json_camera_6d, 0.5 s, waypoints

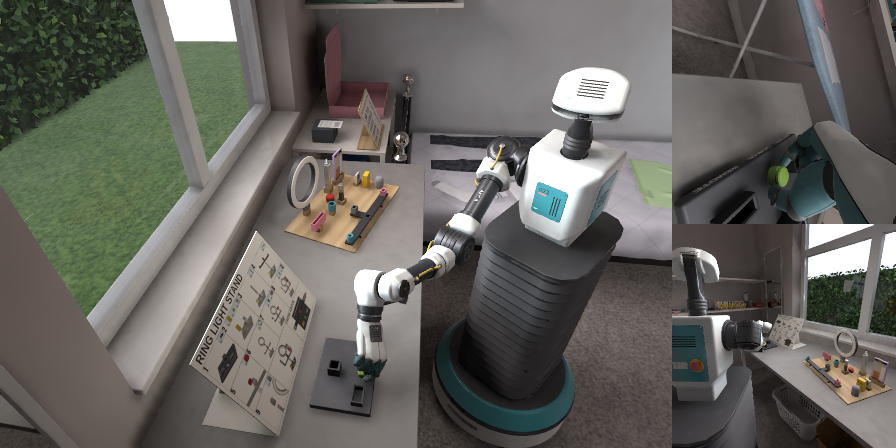R 69 371 1074, -35 81 46, 35 57 -74, 15, tips 15 27 124, 15 68 125, 6 45 63, -11 43 56, -22 42 51. Base. Camera 1002, -4 -78 -63
{"arm": {"position": [0.069, 0.371, 1.074], "rotation": [0.870, 0.101, 0.483, 0.345, 0.574, -0.742], "gripper": 0.015, "thumb": [0.015, 0.027, 0.124], "index": [0.015, 0.068, 0.125], "middle": [0.006, 0.045, 0.063], "ring": [-0.011, 0.043, 0.056], "little": [-0.022, 0.042, 0.051]}, "base": [0.000, 0.000, 0.000]}

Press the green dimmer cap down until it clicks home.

{"arm": {"position": [0.071, 0.363, 1.070], "rotation": [0.869, 0.103, 0.483, 0.345, 0.574, -0.743], "gripper": 0.021, "thumb": [0.015, 0.022, 0.124], "index": [0.015, 0.071, 0.125], "middle": [0.006, 0.045, 0.071], "ring": [-0.010, 0.042, 0.063], "little": [-0.022, 0.040, 0.058]}, "base": [0.000, 0.000, 0.000]}
